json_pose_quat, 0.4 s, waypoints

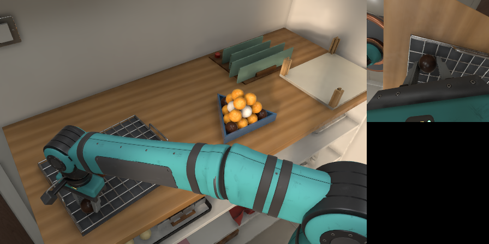R 487 310 39, 0 0 -100, 81 59 0, 43. Camera -27 336 781, 62 -38 -69, -51 -86 2
{"arm": {"position": [0.487, 0.310, 0.039], "rotation": [0.002, 0.455, 0.890, 0.000], "gripper": 0.043}}

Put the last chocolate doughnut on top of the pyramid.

{"arm": {"position": [0.492, 0.276, 0.067], "rotation": [-0.002, 0.455, 0.890, 0.002], "gripper": 0.042}}
